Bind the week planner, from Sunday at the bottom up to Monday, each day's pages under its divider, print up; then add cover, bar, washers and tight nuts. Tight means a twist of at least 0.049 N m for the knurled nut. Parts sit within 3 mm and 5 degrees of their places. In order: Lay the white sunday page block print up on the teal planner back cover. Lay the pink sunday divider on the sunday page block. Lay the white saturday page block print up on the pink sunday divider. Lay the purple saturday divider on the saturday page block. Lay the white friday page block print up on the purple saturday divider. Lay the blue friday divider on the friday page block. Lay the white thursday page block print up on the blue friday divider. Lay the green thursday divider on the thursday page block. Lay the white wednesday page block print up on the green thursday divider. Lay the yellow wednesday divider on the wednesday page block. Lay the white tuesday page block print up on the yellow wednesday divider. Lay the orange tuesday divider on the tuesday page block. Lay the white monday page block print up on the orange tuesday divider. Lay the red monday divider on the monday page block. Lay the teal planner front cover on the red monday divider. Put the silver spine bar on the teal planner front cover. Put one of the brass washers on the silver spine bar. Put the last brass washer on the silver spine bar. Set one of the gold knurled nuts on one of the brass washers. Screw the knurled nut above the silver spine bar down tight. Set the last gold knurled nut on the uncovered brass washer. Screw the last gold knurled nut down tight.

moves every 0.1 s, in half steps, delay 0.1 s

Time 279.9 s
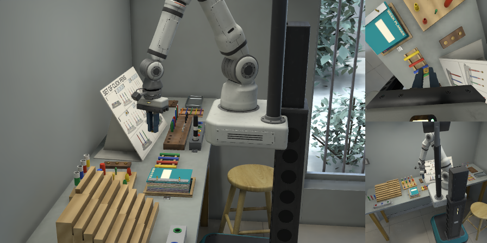C519 R475655670500600501415500552014e516514693

R502532393498492500500
R503532395498494500500
R503534395498496498500
R504534394500496498500
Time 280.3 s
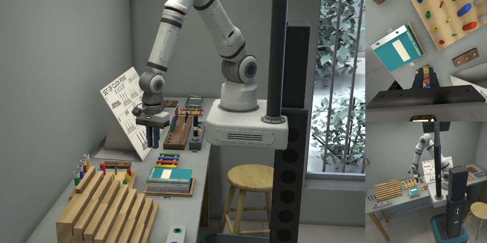C519 R476662648500600500412500548014e512521679

R509530395500496500500
R513526396
R516522408
R513518423498502500500
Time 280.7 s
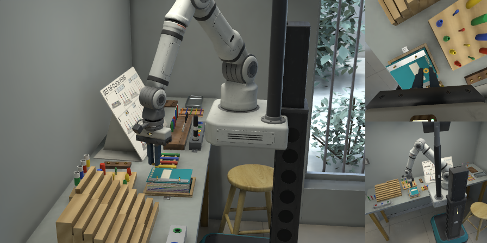C519 R478669626500600501411500546014e511530664

R510512446498500500500
R506506466
R503502485
R501500496500498498500
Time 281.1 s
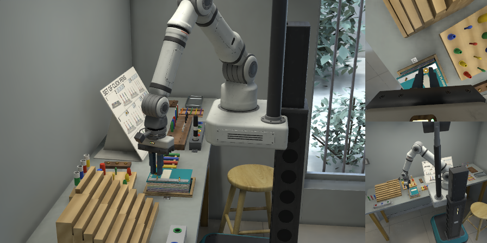C519 R480671615500600500411500546014e513535657

hold
R500500502500500500500
hold
R500500500
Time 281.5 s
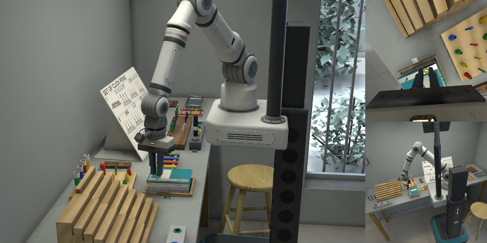C519 R481671615500600500411500545014e513535657

R500500502
R500502510
R502506518
R502510518
R500512510
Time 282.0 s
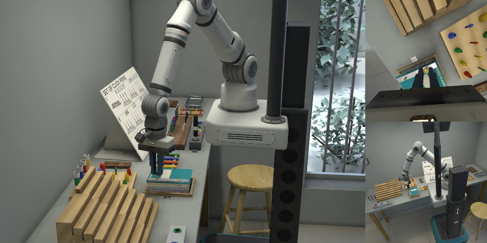C519 R481672617500600500411500545014e512535657

R501512506
R500508502
R500504498
R499504496
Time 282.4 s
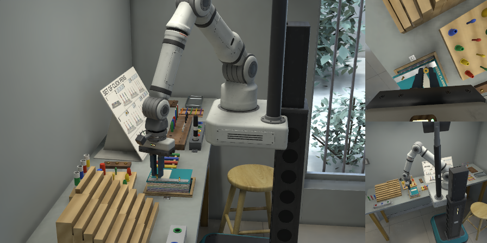C519 R481674619500600500411500545014e511536657

R500504498
R500504502
R500506502
R500508500
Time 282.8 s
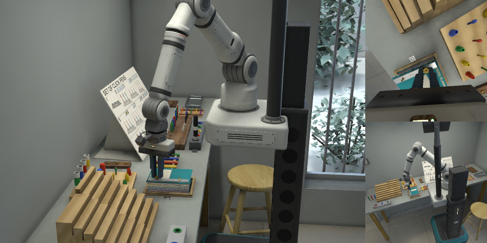C519 R481675618500600500411500545014e511536656

hold
hold
hold
R500500500500500500510
hold
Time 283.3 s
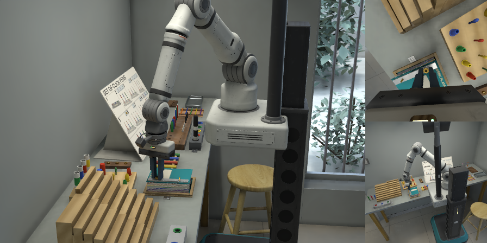C519 R481676618500600500411500545014e511537656

hold
hold
hold
hold
R500488500
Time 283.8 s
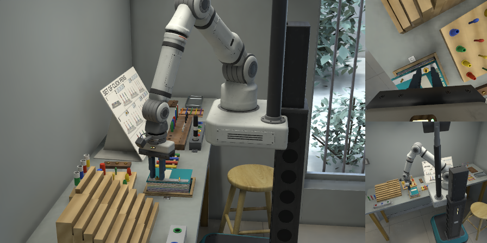C519 R481676618500600500411500545024e511537656

R499476504
R495464524500502500500
R492462547500508500500
R486468575500514500500
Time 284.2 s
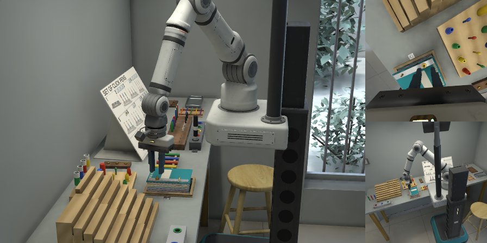C519 R480671622500600500411500546024e512534659

R481478597500518500500
R483478606500520500500
R488474607500520500500
R492468607500520500500
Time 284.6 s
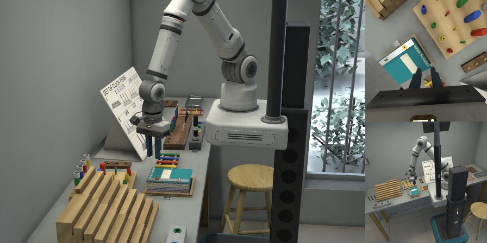C519 R477665642500600499419501558024e511526671

R494464606502522500500
R494464606502524500500
R494464606502526500500
R494464606502526500500
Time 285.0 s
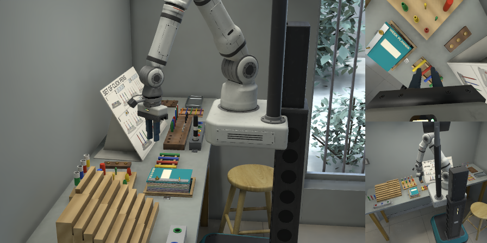C519 R475658665500600499430501571024e513518687

R494466606502528500500
R496468608502530500500
R496470608502532502500
R498472607502532502500
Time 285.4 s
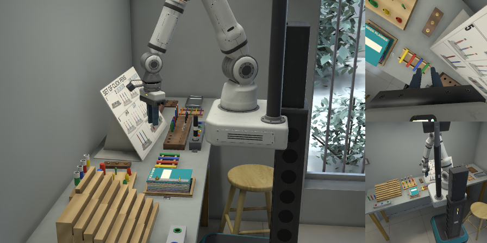C519 R474650688500600499446501584024e518512701

R500474609502532500500
R501478611502534500500
R503482610502536500500
R505484610502536500500
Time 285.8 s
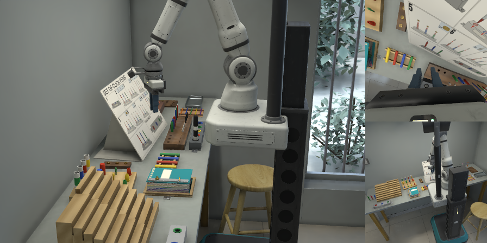C519 R474645712500600500469500595024e524508712

R505486612502536500500
R508490613502536500500
R509494613502536500500
R511496610502534500500
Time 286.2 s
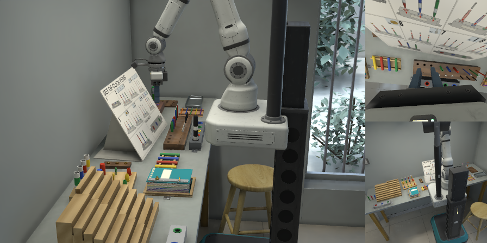C519 R476643735500600499495501600024e528508721

R511496612502534500500
R511498612502534500500
R511500612502532500500
R509502613502528500500
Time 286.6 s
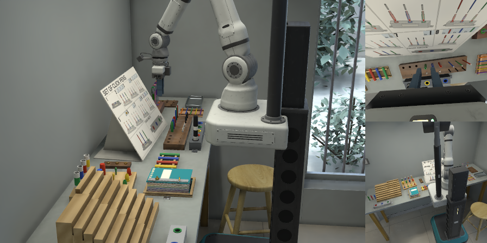C519 R479642759500600499520501598024e528509731

R508500613502526500500
R508500613502526500500
R506500614500524500500
R504502614500522500500
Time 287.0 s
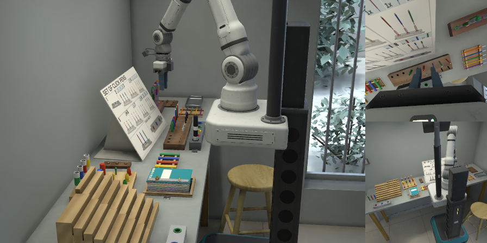C519 R481642783500600500539500592024e526512742

R502502615502518500500
R501500613502516500500
R499500613502516500500
R497500613502514500500
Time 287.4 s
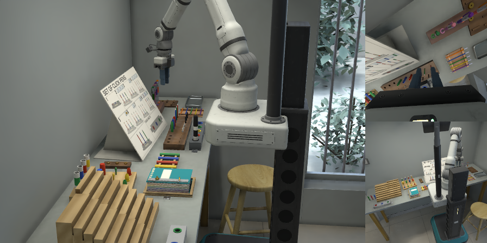C519 R481642807500600499551501586024e524517755

R497502613502512500500
R497502612502512500500
R495502612500510500500
R493500610500508500500
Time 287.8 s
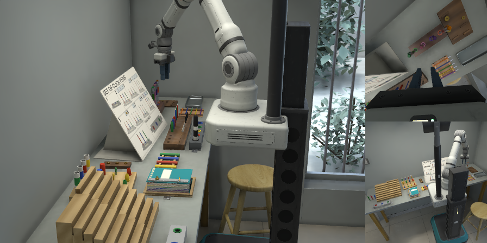C519 R481643832500600500559500581024e522526768

R493500610502508500500
R495500612502508502500
R495502612502506502500
R495502612503506503500
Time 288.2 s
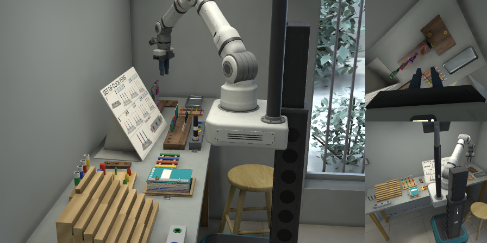C519 R479643856500600499564501577024e520539782

R493504610505506505500
R494512610508506506500
R493526604508504506500
R492556582
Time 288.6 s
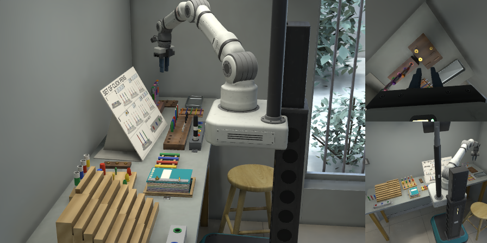C519 R478645879496600503567500574024e519557795

R490584556
R490602529502500502500
R492606512
R495598503
